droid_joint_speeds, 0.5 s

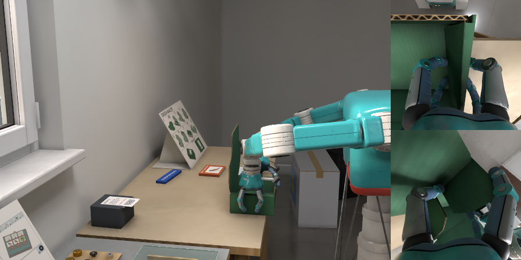R joints 54 52 -63 100 101 -48 -47, 447 -99 789, -1 71 -70, 1 70 71, 63, tips 0 -37 123, 76 0 120, 0 40 123, -93 0 111. L joints 84 39 -89 95 86 -72 30, 454 118 776, -1 1 -100, -72 69 1, 47, tips 0 30 123, 28 0 123, 0 -30 123, -30 0 123. Torso joints 369. Base. Camera 280 1746 1410, 22 -95 -21, -98 -22 -1

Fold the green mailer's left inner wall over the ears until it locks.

[0.00, 0.01, 0.00, 0.01, 0.00, 0.00, 0.01, 0.46, 0.000, 0.000, 0.000, 0.000, 0.000, 0.000, 0.000, 0.000, 0.000, 0.000, 0.000, 0.000, 0.03, 0.02, -0.04, 0.02, 0.03, 0.04, 0.00, 0.68, 0.000, -0.016, 0.000, 0.009, 0.000, 0.000, 0.000, 0.000, 0.000, 0.014, 0.000, 0.000, -0.003, 0.000, 0.000, 0.000]
